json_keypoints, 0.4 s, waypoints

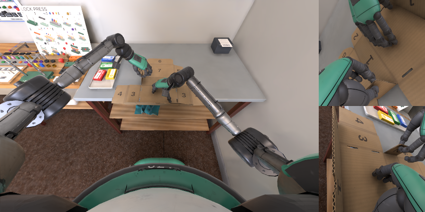R 491 -14 818, -1 -3 -100, 61 79 -3, 96, tips 15 -12 123, 21 106 124, 4 107 125, -13 107 122, -28 104 102. L 618 112 864, 25 14 -96, 6 99 16, 12, tips 19 -48 122, 23 -61 122, 4 -91 125, -12 -91 122, -27 -90 109. Base. Head 0 52. Camera 114 -1 1305, 53 0 -84, 0 -100 0
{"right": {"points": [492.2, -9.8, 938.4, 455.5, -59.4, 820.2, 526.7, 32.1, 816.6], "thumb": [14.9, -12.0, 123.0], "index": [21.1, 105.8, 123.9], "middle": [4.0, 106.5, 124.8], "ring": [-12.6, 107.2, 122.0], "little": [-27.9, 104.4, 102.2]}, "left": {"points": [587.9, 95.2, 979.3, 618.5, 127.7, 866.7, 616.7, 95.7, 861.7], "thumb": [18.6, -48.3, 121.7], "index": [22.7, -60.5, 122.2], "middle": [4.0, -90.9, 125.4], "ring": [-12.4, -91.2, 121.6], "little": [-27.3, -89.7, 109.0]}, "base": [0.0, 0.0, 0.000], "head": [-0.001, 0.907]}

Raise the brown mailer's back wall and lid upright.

{"right": {"points": [496.8, -7.0, 925.1, 455.1, -60.8, 810.5, 526.0, 30.5, 800.5], "thumb": [15.2, -11.4, 123.3], "index": [21.0, 105.1, 123.8], "middle": [2.0, 112.0, 125.2], "ring": [-12.5, 106.3, 122.0], "little": [-28.6, 104.4, 102.6]}, "left": {"points": [578.6, 96.2, 980.2, 608.6, 122.5, 866.5, 607.4, 102.8, 863.4], "thumb": [19.3, -69.0, 111.1], "index": [20.8, -46.2, 116.2], "middle": [4.1, -91.0, 125.3], "ring": [-12.4, -91.4, 121.6], "little": [-27.5, -91.1, 108.8]}, "base": [0.1, 0.1, 0.000], "head": [-0.003, 0.905]}
